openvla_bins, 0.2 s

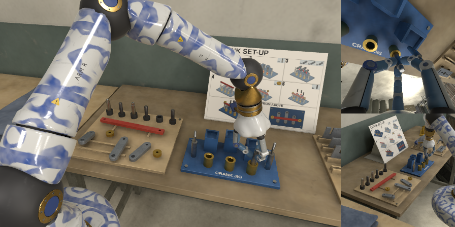R 241 114 672, 26 82 51, 94 -9 -34, 11, tips 0 -11 145, 12 8 145, -13 7 145. Base. Camera 537, 0 -84 -54

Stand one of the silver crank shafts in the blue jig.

128 131 131 128 128 128 0 128 128 128 128 128 128 128 128 128 128 128 128
